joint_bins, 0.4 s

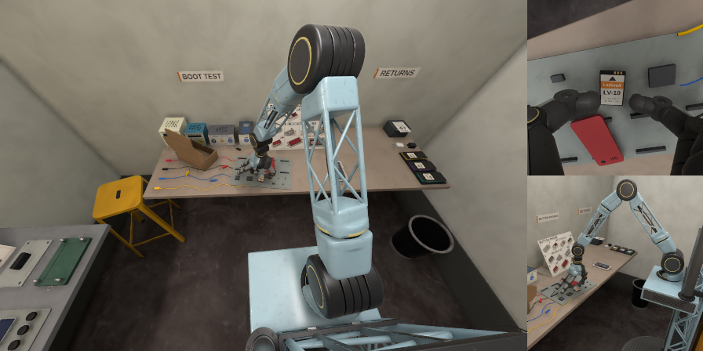R joints -5 39 12 114 -15 28 -39, 638 152 838, 1 1 -100, 40 92 1, 33, tips 0 -29 158, 30 125 157, 0 27 160, -30 125 157. Torso joints 495. Camera 15 196 1639, 61 -6 -79, -9 -100 0

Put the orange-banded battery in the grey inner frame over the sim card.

131 131 130 128 129 126 126 54 128 128 128 128 128 128 128 128 128 128 128 128 128
